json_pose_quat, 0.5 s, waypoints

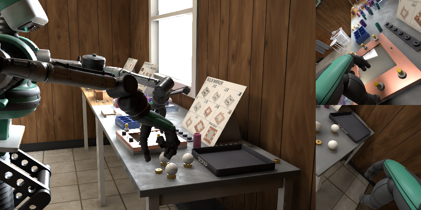R 443 -362 916, 0 0 -100, 99 17 0, 43, tips 15 18 124, 24 76 126, 6 76 125, -10 40 66, -21 39 60. L 590 126 863, 2 8 -100, 8 -99 -8, 71, tips 15 -4 124, 24 -90 125, 6 -90 125, -10 -40 66, -21 -39 60. Base. Camera 189 -1207 1222, 28 94 -19, 96 -29 -1
{"right": {"position": [0.443, -0.362, 0.916], "rotation": [0.001, -0.644, -0.765, -0.001], "gripper": 0.043, "thumb": [0.015, 0.018, 0.124], "index": [0.024, 0.076, 0.126], "middle": [0.006, 0.076, 0.125], "ring": [-0.010, 0.040, 0.066], "little": [-0.021, 0.039, 0.060]}, "left": {"position": [0.590, 0.126, 0.863], "rotation": [0.041, -0.998, -0.037, -0.009], "gripper": 0.071, "thumb": [0.015, -0.004, 0.124], "index": [0.024, -0.090, 0.125], "middle": [0.006, -0.090, 0.125], "ring": [-0.010, -0.040, 0.066], "little": [-0.021, -0.039, 0.060]}, "base": [0.000, 0.000, 0.000]}

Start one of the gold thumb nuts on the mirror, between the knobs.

{"right": {"position": [0.440, -0.368, 0.913], "thumb": [0.015, 0.017, 0.125], "middle": [0.006, 0.076, 0.126], "ring": [-0.010, 0.040, 0.065]}, "left": {"position": [0.584, 0.107, 0.874], "rotation": [0.036, -0.998, 0.042, -0.011], "gripper": 0.049, "thumb": [0.015, -0.016, 0.124], "index": [0.024, -0.077, 0.125], "middle": [0.006, -0.077, 0.125]}}
